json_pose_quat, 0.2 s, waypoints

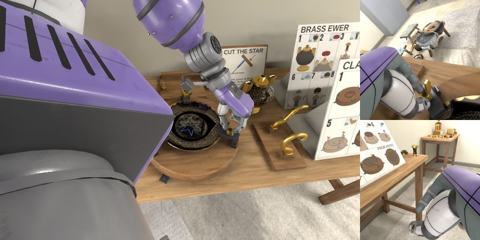R 440 -238 105, 34 50 -79, 93 -31 21, 8, tips 15 30 124, 16 63 126, 6 43 74, -10 40 66. L 418 219 108, 2 -7 -100, -41 91 -8, 2, tips 16 -34 123, 16 -58 124, 6 -45 63, -11 -44 56. Base. Head 56 50. Camera 137 64 483, 36 53 -77, 83 -56 0
{"right": {"position": [0.440, -0.238, 0.105], "rotation": [0.098, -0.749, -0.579, -0.306], "gripper": 0.008, "thumb": [0.015, 0.030, 0.124], "index": [0.016, 0.063, 0.126], "middle": [0.006, 0.043, 0.074], "ring": [-0.010, 0.040, 0.066]}, "left": {"position": [0.418, 0.219, 0.108], "rotation": [0.004, -0.212, 0.977, -0.039], "gripper": 0.002, "thumb": [0.016, -0.034, 0.123], "index": [0.016, -0.058, 0.124], "middle": [0.006, -0.045, 0.063], "ring": [-0.011, -0.044, 0.056]}, "base": [0.000, 0.000, 0.000], "head": [0.977, 0.872]}

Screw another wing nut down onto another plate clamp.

{"right": {"gripper": 0.009, "ring": [-0.010, 0.040, 0.065]}, "left": {"position": [0.418, 0.218, 0.106], "rotation": [0.001, -0.130, 0.991, -0.039], "gripper": 0.000, "thumb": [0.019, -0.065, 0.108], "index": [0.022, -0.029, 0.108], "middle": [0.006, -0.045, 0.062]}}
